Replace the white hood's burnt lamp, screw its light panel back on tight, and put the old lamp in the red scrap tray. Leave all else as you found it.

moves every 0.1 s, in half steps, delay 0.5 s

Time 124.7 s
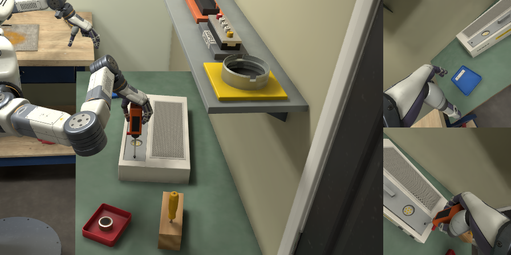C535 R474736589504599489598498518035t518522624i521573625m504572625r488570621l472568609e447696506 L403740730501600500400501491096t515513623i524394624m506394626r490460566l479461560e299711732

hold
R500514497
hold
hold
hold
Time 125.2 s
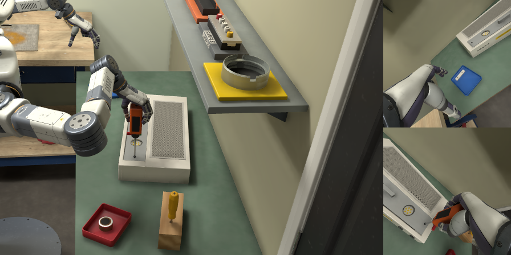C535 R474736589504599489598498518035t518522624i520573625m503572625r488570620l472568609e447696506 L403740730501600500400501491096t515513623i524394624m506394626r490460566l479461560e299711732

hold
R503514497
hold
hold
R500514497
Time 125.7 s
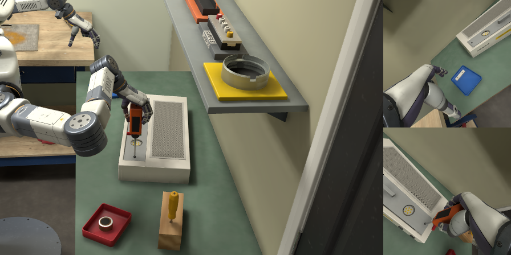C535 R474737589504599489598498518035t519522624i520573626m503572625r488570620l472568609e447696506 L403740730501600500400501491096t515513623i524394624m506394626r490460566l479461560e299711732

hold
R500514497
hold
hold
R501514496
